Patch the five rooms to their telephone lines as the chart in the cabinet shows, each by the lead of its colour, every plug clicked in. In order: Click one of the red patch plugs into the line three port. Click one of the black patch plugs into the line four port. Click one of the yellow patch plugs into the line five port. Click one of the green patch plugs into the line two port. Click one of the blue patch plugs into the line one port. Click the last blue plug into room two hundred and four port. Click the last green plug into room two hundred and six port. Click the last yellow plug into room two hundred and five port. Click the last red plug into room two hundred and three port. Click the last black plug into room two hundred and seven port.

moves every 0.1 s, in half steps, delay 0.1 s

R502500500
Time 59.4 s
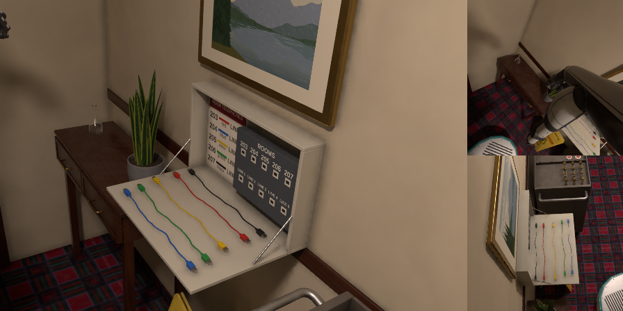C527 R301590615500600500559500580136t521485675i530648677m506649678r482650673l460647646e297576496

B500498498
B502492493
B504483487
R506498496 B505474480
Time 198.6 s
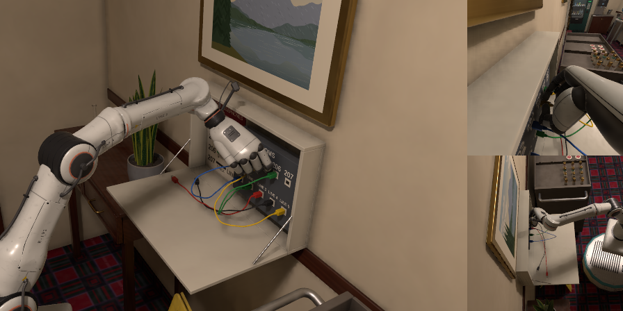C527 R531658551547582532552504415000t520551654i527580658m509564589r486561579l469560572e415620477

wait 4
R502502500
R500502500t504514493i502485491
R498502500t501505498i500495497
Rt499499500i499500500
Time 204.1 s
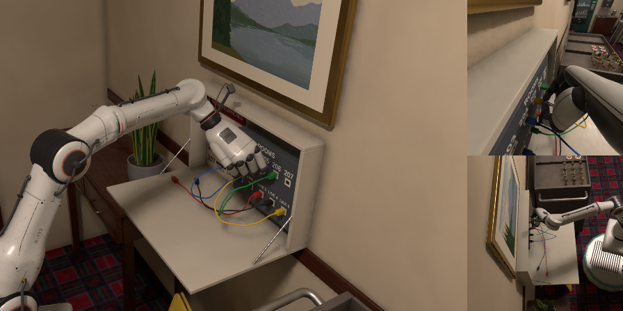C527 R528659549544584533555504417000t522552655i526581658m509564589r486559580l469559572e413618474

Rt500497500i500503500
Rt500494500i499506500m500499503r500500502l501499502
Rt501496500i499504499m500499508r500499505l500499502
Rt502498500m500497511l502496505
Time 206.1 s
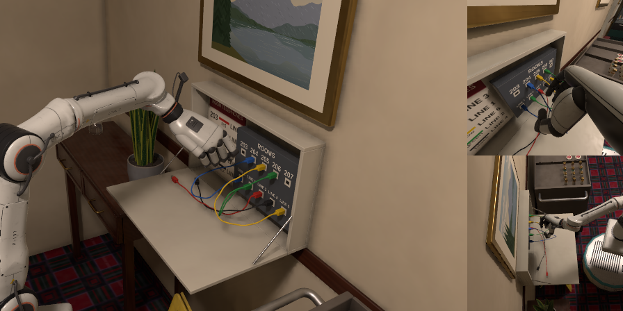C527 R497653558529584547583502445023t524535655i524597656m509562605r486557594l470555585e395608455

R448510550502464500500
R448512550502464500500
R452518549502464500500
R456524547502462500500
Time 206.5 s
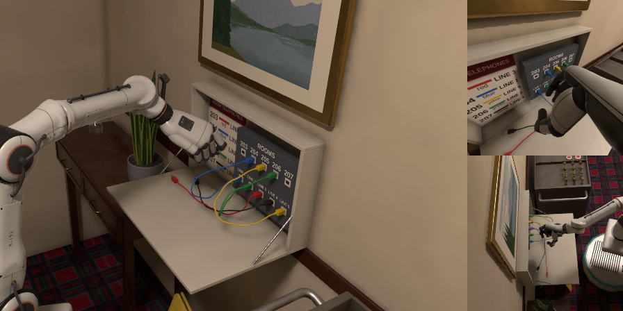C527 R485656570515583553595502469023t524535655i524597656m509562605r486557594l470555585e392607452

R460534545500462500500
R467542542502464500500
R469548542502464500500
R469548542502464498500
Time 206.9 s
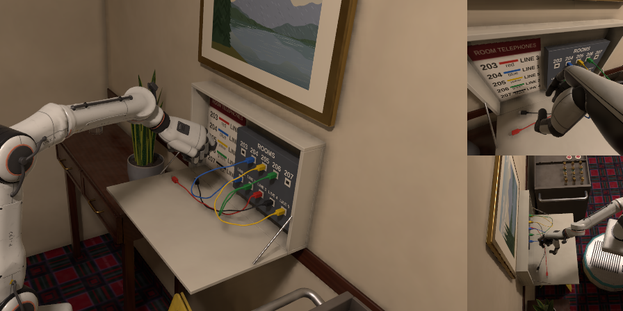C527 R476665581501584554600501497023t524535655i524597656m509562605r486557594l470555585e392607452

R469548542502464498500
R469550542502464500500
R471550542502464502500
R471550542502464500500
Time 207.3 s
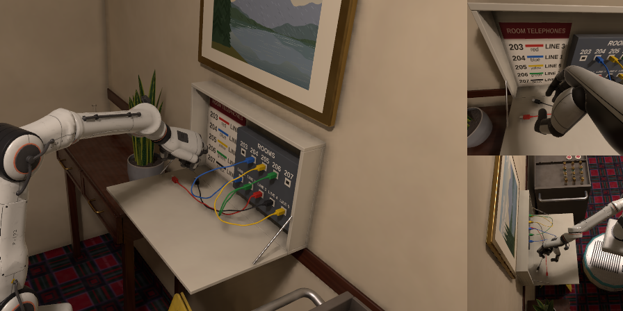C527 R468676591487584552597501524023t524535655i524597656m509562605r486557594l470555585e394608456

R473550540502466500500
R475550536502470500500
R482552527502478500500
R489550515504486500500
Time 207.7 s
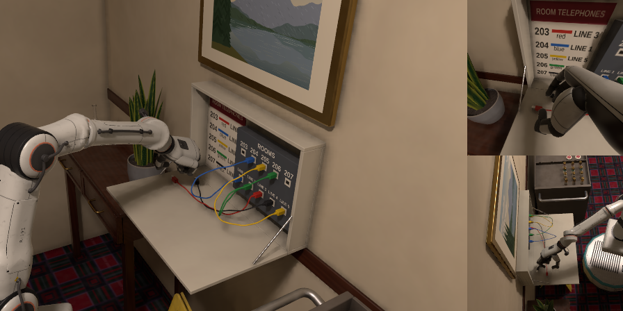C527 R462687599475584547589500546023t524535655i524597656m509562605r486557594l470555585e399610463

R496542506
R500534500502498500500
R500516498
R500504496
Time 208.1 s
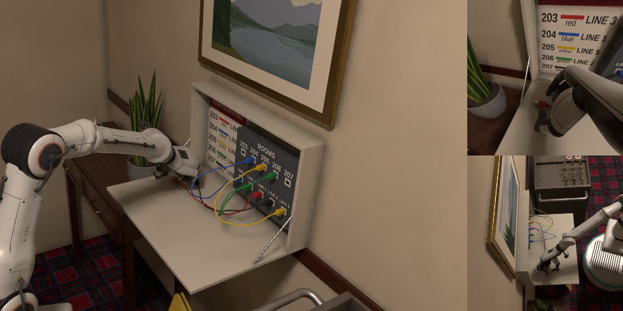C527 R461696601473584547586500551023t524535655i524597656m509562605r486557594l470555585e401612467

hold
hold
R502506502t500505500i500498501
R506514504500498500500t500507500i500496501
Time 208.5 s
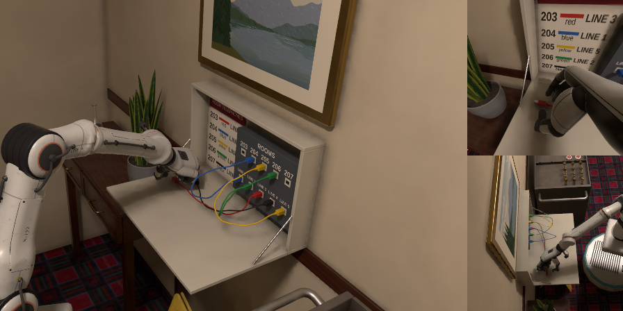C527 R461696601473584547586500550023t524535655i524597656m509562605r486557594l470555585e401612466

R506518504i500495500
R506516504500498502500i500494500
R506516504i501494500
R508516505500498500500
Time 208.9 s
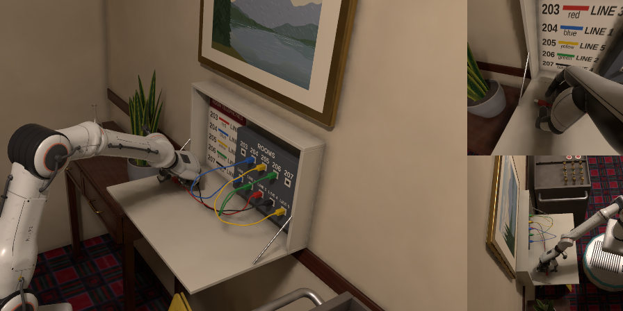C527 R462701603471584546585501552013t524542655i524592657m509562605r486557594l470555585e403613469

R506512504t500502500i501494500
R504510502t500503500i500494500
R500510498i500494500
R498506498502500500500t500504500i500494500
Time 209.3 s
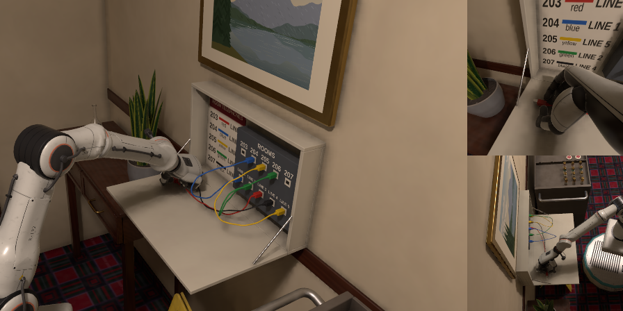C527 R464704604471584546585501553008t524544655i525585657m509562605r486557594l470555585e405614472

R498502498t500504500i501494500
R500498498t500504499i501494499
R500488498500502500500t500500499i500499499
R498478498500504500500t501506497i501493496m500500498r500500498l501501498
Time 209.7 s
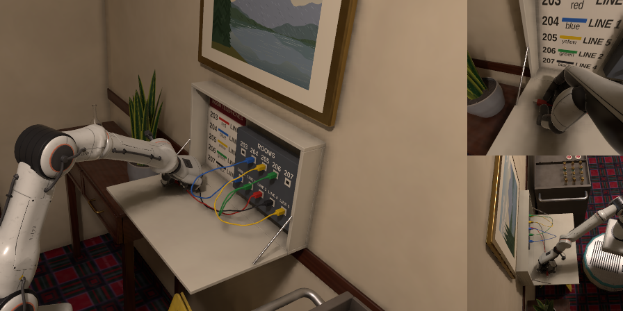C527 R464705604471584546585501553002t524547655i526580658m509562605r486557594l470555585e405615472

R498468496500506500500t502513494i503487492m500500495r500500496l501501496
R498464496500508500500t503519491i504482489
R498468498500506498500m500500495r500500496l501501496
R498476498500504498500t502519492i503482490m500500496r500500496l501501496
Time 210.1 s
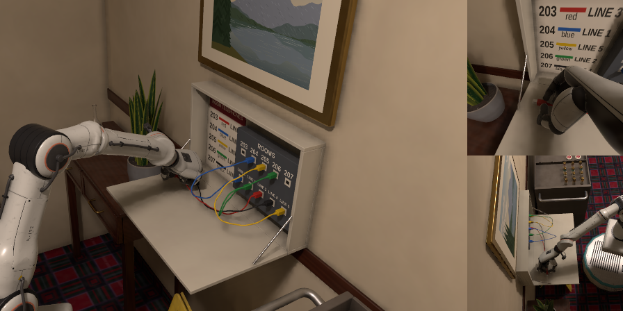C527 R464698604473584548588501548000t524549654i526578656m509562600r486557590l470556581e404613470

R500486498m500500496r499500496
Rm500500496r499501496l500501497
R498498498m500500496r499501496l500501497
Rt503518491i503481488m500500496r500501496l500501497
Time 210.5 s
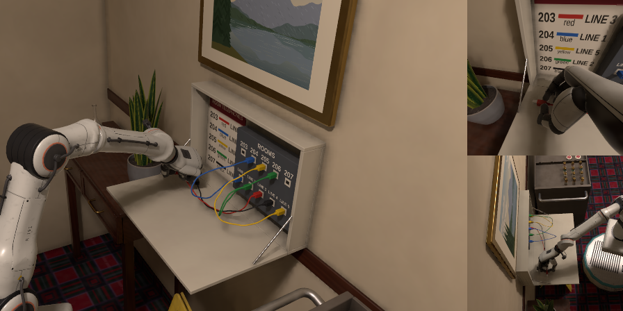C527 R464696604474584548588500547000t524549654i527578657m509562595r486557584l470558576e403613469

R498494498m500500496r500501496l500501497
R496482494500502502500
R495468490m500501497r500502498l500501498
R495454484502504506500
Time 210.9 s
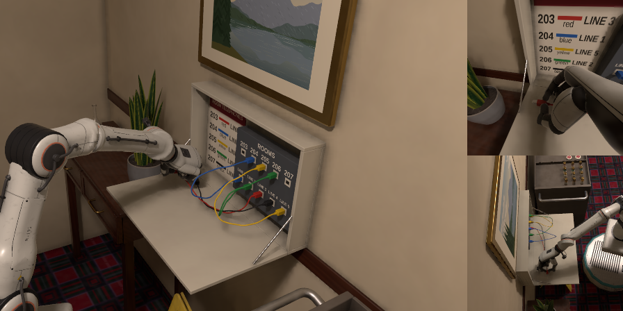C527 R463694603474583548589501546000t524549654i527578657m509562591r486558581l469559573e402613468

R500450478503508514500
R506454474502514522500t504518491m500501499r499502499
R512458473504518526500
R514462473504520528500
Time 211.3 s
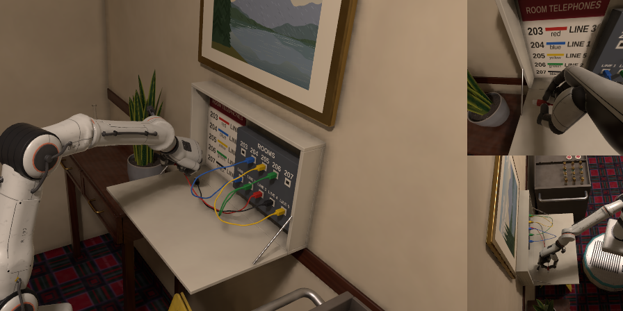C527 R464683598467578554592513537000t524549654i527578657m509564589r486561580l469559572e400610463

R512462473504520530500
R512464475504518530500
R512464475504518530500
R514464473504520528500
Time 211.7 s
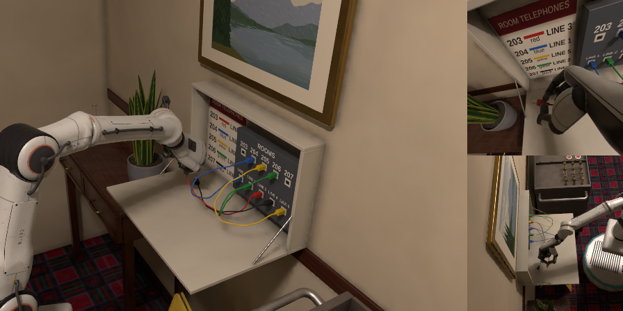C527 R466676594460568561592531526000t524549654i527578657m509564589r486561580l469559572e400610460

R512464473504520528500
R512464473504518530500
R512464473506518531500
R512464473506518529500
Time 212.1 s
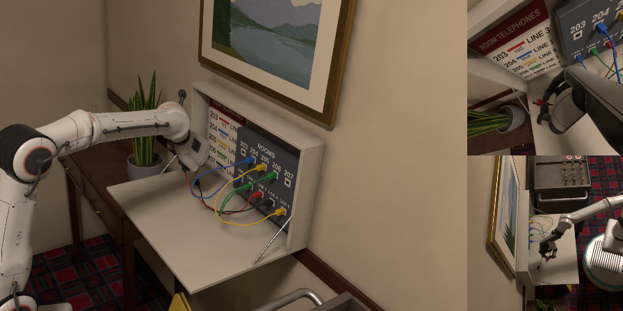C527 R469667589456556570586550513000t524549654i527578657m509564589r486561580l469559572e400609458

R510464473504520530500
R510464475504520530500
R512466475504518528500
R514472473504518528500
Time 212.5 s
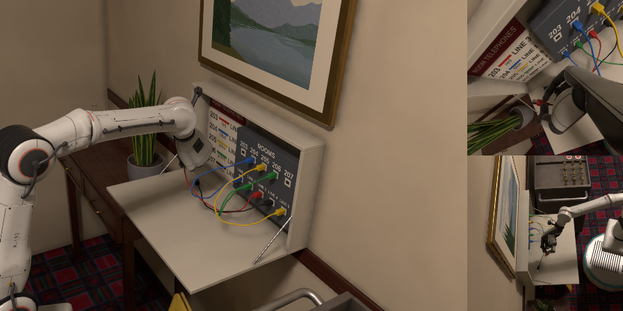C527 R471659584457543579573568503000t524549654i527578657m509564589r486561580l469559572e400609455

R520478471504518528500
R526488472506518531500
R534496471506518531500
R536502471506518531500
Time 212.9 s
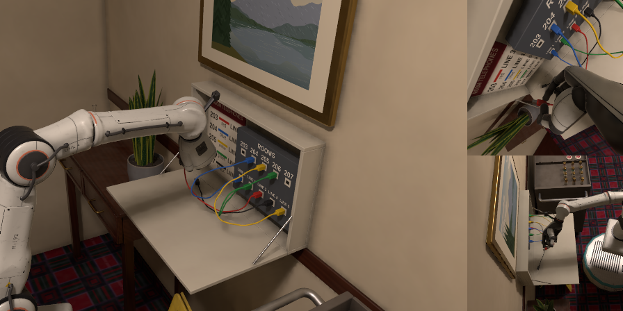C527 R476655579461531587556583496000t524549654i527578657m509564589r486561580l469559572e401608454

R536500471504518528500
R536500469504520528500
R536502469506520529500t503520491i503480488
R536504471506520529500
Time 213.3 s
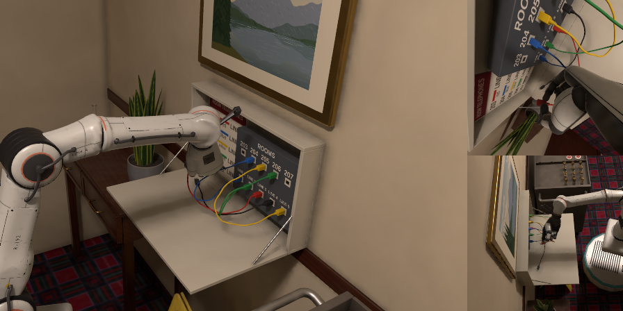C527 R486655572470518594532594492001t524549654i527578657m509564589r486561580l469559572e406609453

R536502471504518530500
R536500471504518530500
R536502471506520529500
R536502475506520527500
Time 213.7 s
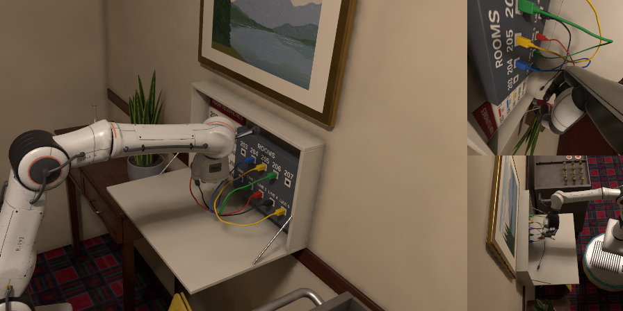C527 R495655567482509598509599493001t524549655i526578657m509564589r486561580l469559572e410610453

R534502480504518524500
R535508495503518518500
R533514509503518512500
R531514520502514504500
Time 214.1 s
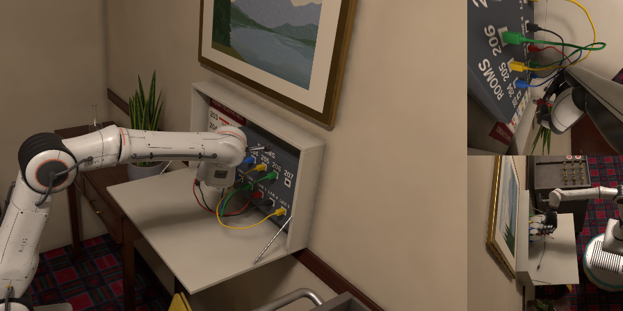C527 R504657566495504600493600495001t524549655i526578657m509564589r486561580l469559572e414612454

R528510524502510500500
R521506518
R513502509
R506498502500502500500
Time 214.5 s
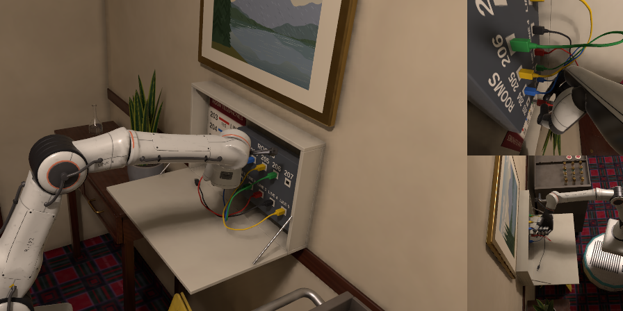C527 R509659570499504600492600496001t524549655i526578657m509564589r486561580l469559572e417614457

hold
R498496498
hold
hold
R500496502502500498500
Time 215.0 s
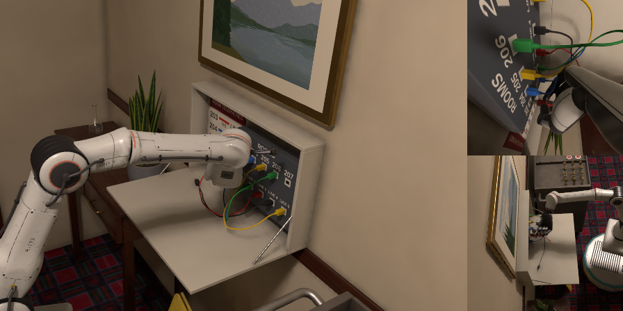C527 R510659571500504600492600496001t524549655i526578657m509564589r486561580l469559572e417614457

R504496504506500496500
R506496504
R506498502
R506496502
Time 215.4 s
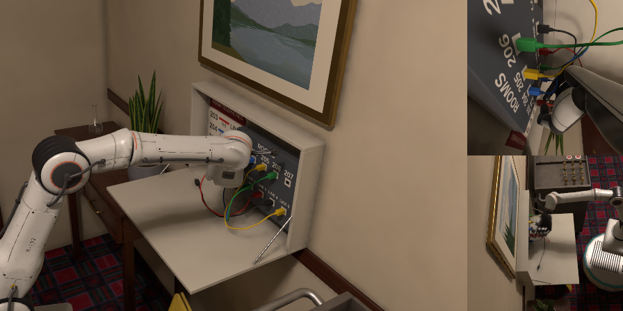C527 R511659572500501600494600499001t524549655i526578657m509564589r486561580l469559572e418614458

R506498504
R508496505
R510496503
hold
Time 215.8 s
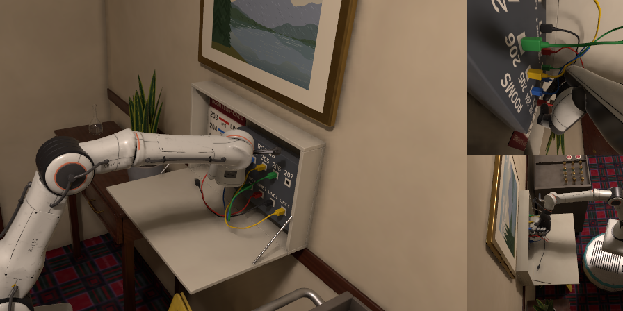C527 R512659573500501600493600499000t523549654i526578657m509564589r486561580l469559572e420615459

hold
R504496500
hold
hold
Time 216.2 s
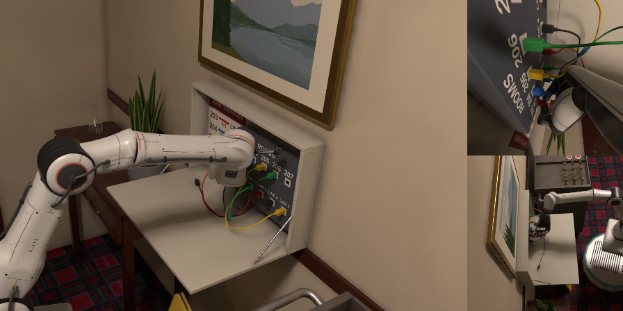C527 R513659573500501600493600499000t523550654i526578657m509564589r486561580l469559572e420616459

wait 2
R508498503
R512496507
R515496509
R517496511
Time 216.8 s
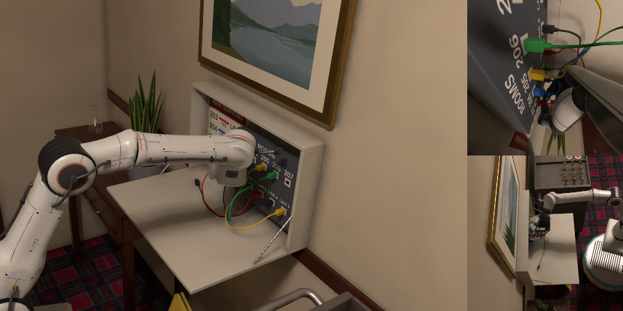C527 R513659574500501600493600499000t522550654i526579657m509564589r486561580l469559572e421616459

R515498509
hold
hold
hold
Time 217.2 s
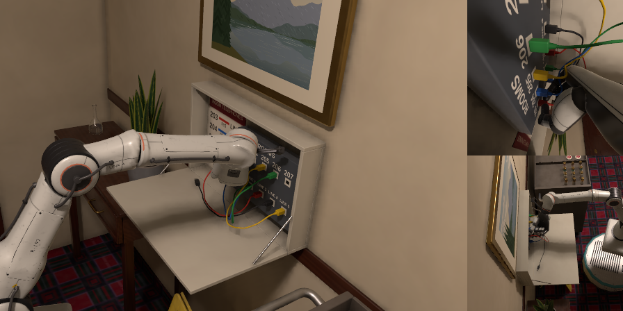C527 R514659574500501600493600499000t522550654i526579657m509564589r486561580l469559572e422617460

R504498502
R500498500t505519491m500500501
Rt504514494i503486491m500499504r500499502l501499502
R500498500t503505498i501498496m500499508r500499505l501498505
Rt502498501i499506499m499498514r501495510l502496509
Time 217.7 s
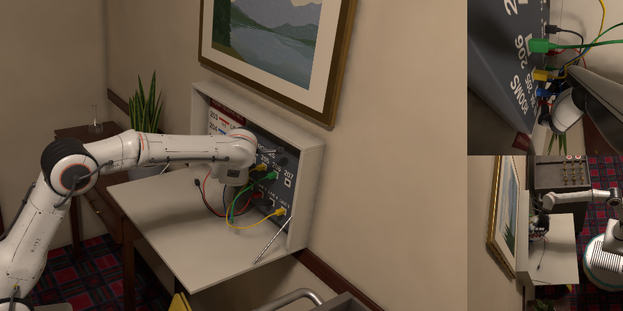C527 R514659574500501600493600499000t522550654i526579657m509563591r486560581l469559573e422616460

Rt502497501i499507500r500497511l501497509
R502500498t503496501i499507500r500499508
Rm500500503r500501505
Ri500503499m500501502l500500502
